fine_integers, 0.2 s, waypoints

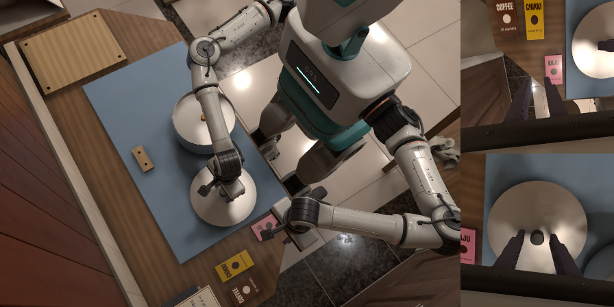R 466 71 44, 0 0 -100, 0 -100 0, 52. L 420 290 153, 0 0 -100, 0 -100 0, 28. Base. Camera 712 334 1259, -26 -27 -93, -82 57 6
46571,7125,4381,-31389,26,-3,5165,42003,29037,15252,-31406,28,25,2833,0,0,0

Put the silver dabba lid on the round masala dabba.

46571,7125,3781,-31369,23,-35,1165,42020,29051,15253,-31445,35,-20,2833,-50,-2,-1
